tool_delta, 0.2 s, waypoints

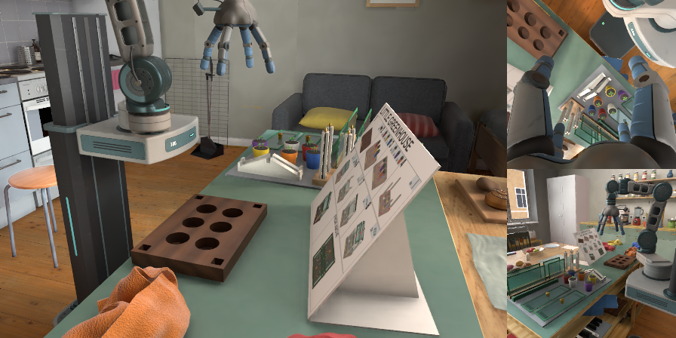R -43 109 1069, 0 100 0, 36 0 93, 160, tips 0 -93 158, 93 0 158, 0 93 158, -93 0 158. Base. Camera 1234, 0 35 94, 100 -1 0

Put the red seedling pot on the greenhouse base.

Ri500500500 B509500498
